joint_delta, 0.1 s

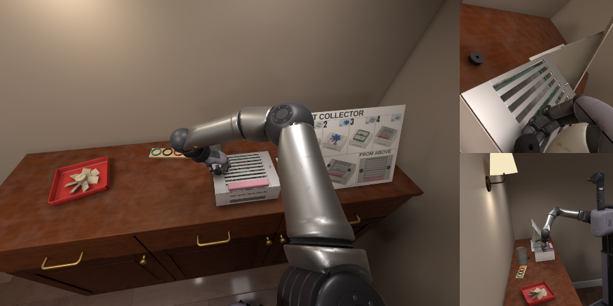R joints 113 35 46 88 95 95 -27, 498 -249 955, 0 0 -100, -33 -94 0, 18, tips 11 22 104, 20 51 105, 5 54 105, -8 34 52. Torso joints 810. Base. Head -33 46. Camera 119 -47 1485, 58 -38 -72, -55 -83 0

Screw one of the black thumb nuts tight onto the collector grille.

R434458530306680586701485t504516496i498491497m500491497r500500499 B500500500
